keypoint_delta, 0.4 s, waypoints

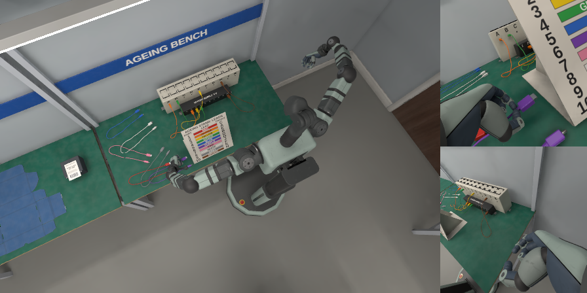R 566 1376 947, -31 60 -74, -53 54 65, 10, tips 14 23 91, 14 55 91, 6 37 62, -8 34 56. L -221 1686 426, 39 90 21, 46 0 -89, 0, tips 15 -32 90, 16 -46 91, 6 -38 52, -8 -36 47. Base. Camera 2523, 2 95 30, 100 -2 0

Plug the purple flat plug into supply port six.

R500500500502498498497503504t500499500i500500500m500500500r500500500 L496473499505498501505499501t500493497i501507496m500500500r500500500 B500500500
